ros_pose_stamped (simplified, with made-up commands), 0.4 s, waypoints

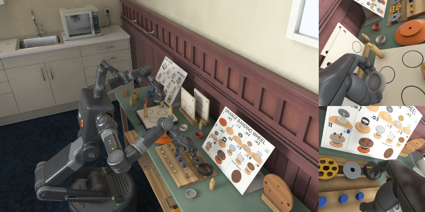R 453 -532 114, 1 0 -100, 85 -53 1, 68, tips 15 5 124, 24 88 125, 6 89 125, -10 41 66, -22 40 59. L 518 49 148, -1 1 -100, -57 82 1, 50, tips 15 -15 125, 24 -79 125, 6 -79 126, -10 -42 59, -21 -40 53. Base. Camera -83 -1591 1120, 30 81 -51, 93 -37 -4
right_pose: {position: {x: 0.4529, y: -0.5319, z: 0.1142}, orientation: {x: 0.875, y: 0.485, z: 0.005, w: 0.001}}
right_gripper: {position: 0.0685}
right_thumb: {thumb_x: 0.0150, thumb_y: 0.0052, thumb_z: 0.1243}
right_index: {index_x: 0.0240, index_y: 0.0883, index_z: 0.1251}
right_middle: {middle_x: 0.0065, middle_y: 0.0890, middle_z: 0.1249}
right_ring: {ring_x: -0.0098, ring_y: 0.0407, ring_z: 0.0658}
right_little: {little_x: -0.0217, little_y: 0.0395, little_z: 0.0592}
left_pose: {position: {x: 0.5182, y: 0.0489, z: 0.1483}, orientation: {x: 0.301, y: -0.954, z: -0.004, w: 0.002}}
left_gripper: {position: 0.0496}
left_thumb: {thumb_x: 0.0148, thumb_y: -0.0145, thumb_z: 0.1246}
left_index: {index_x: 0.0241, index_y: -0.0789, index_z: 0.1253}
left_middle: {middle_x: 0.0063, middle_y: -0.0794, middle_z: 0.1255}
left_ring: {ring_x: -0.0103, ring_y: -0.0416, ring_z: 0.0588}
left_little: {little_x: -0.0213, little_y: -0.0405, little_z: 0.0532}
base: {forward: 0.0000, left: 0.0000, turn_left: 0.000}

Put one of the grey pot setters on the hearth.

right_pose: {position: {x: 0.4223, y: -0.6319, z: 0.0882}, orientation: {x: 0.902, y: 0.432, z: 0.001, w: -0.001}}
right_gripper: {position: 0.0687}
right_thumb: {thumb_x: 0.0151, thumb_y: 0.0051, thumb_z: 0.1243}
right_index: {index_x: 0.0239, index_y: 0.0885, index_z: 0.1251}
right_middle: {middle_x: 0.0065, middle_y: 0.0885, middle_z: 0.1248}
right_ring: {ring_x: -0.0098, ring_y: 0.0406, ring_z: 0.0655}
right_little: {little_x: -0.0215, little_y: 0.0395, little_z: 0.0592}
left_pose: {position: {x: 0.5317, y: 0.0078, z: 0.0981}, orientation: {x: 0.301, y: -0.954, z: -0.001, w: 0.001}}
left_gripper: {position: 0.0344}
left_thumb: {thumb_x: 0.0157, thumb_y: -0.0203, thumb_z: 0.1237}
left_index: {index_x: 0.0238, index_y: -0.0759, index_z: 0.1249}
left_middle: {middle_x: 0.0063, middle_y: -0.0764, middle_z: 0.1247}
left_ring: {ring_x: -0.0104, ring_y: -0.0417, ring_z: 0.0597}
left_little: {little_x: -0.0206, little_y: -0.0401, little_z: 0.0546}
base: {forward: 0.0000, left: -0.0001, turn_left: 0.000}
